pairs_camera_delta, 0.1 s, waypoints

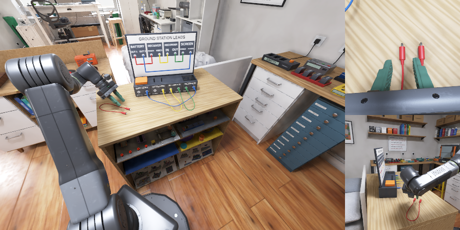R -313 -78 767, 58 69 44, -28 68 -68, 34. Base. Head -60 45. Camera 541, 0 -71 -71

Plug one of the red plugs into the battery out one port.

position x=+21 y=+24 z=+17 rotation rx=+0.4 ry=+1.1 rz=+1.8 | base forward=+0 left=+0 turn_left=+0.0 | head pan=+0.7 tilt=-0.3
